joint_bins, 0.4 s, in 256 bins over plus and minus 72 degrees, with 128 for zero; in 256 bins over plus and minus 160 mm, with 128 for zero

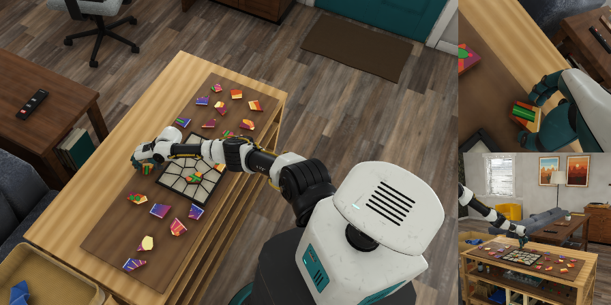R joints 6 50 44 64 -29 -14, 333 -704 34, 3 -1 -100, 87 -48 3, 47, tips 15 15 125, 24 77 125, 6 77 125, -10 40 66, -21 39 60. Torso joints 449. Base. Camera 359 170 1428, -21 -50 -84, -93 37 2

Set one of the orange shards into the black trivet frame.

130 127 125 129 128 125 91 128 132 128 128 123 128 128 124 128 128 128 128 128 128 128 128 128 128 128
